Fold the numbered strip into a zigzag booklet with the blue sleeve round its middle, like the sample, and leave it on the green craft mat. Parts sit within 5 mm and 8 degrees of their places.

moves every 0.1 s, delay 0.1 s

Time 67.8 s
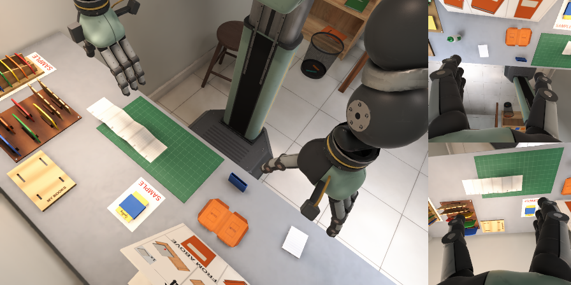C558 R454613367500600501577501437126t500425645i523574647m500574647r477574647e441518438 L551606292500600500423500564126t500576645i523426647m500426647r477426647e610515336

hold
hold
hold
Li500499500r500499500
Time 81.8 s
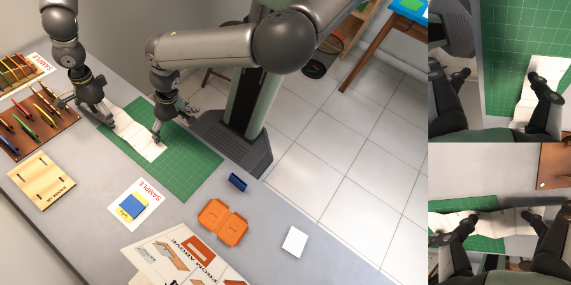C558 R432679381513599491427516567079t500451645i523603629m500547646r477602629e423562449 L486678373503600505437505423105t500563645i523399630m500439647r477399630e538566341

L502501500
L501501501
R502501500 L499501502
L498501503
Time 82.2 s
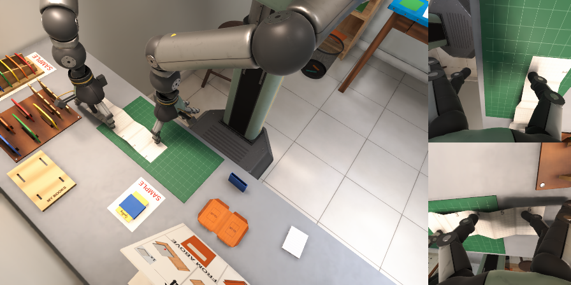C558 R432680381513599491427515567079t500451645i523603629m500547646r477602629e423562448 L486679374503600504437505423106t500563645i523399630m500439647r477399630e538567342

L497501504
L497501504500500500500
L497501505t500499501
Rm500500501 L497501504
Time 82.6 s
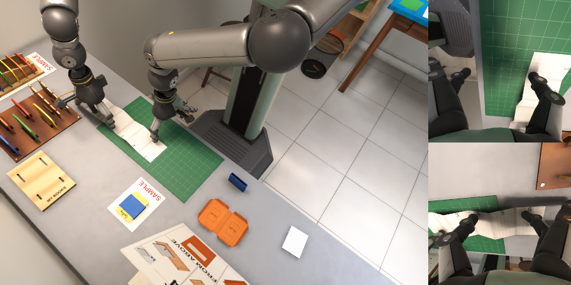C558 R432680381513599491427515567079t500451645i523603629m500548646r477602629e423562448 L484679375502600504437504423106t500564644i523399630m500439647r477399630e536567343

L498501503
Lt500498501
Lt500497501
hold
